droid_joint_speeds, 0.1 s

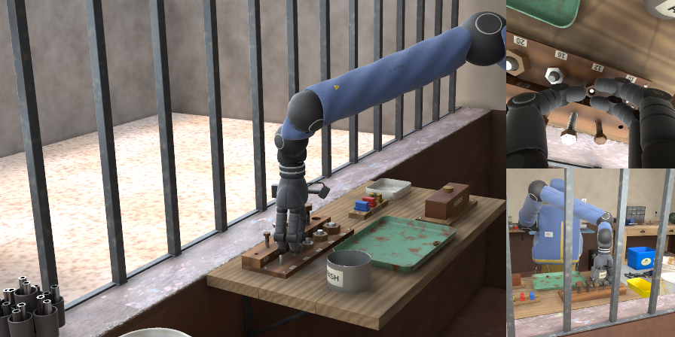R joints 120 -16 -122 69 -61 40 54, 785 316 32, 0 0 -100, -56 83 0, 8, tips 0 -18 159, 15 15 160, -15 10 160. Torso joints 511. Base. Camera -481 1351 684, 78 -57 -27, -60 -80 -4

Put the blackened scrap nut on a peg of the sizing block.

[-0.02, 0.02, 0.00, 0.03, 0.01, -0.04, 0.01, 1.00, 0.000, 0.000, 0.000, 0.000, 0.000, 0.000, 0.000, 0.000, 0.000, 0.000, 0.000, 0.000, 0.00]
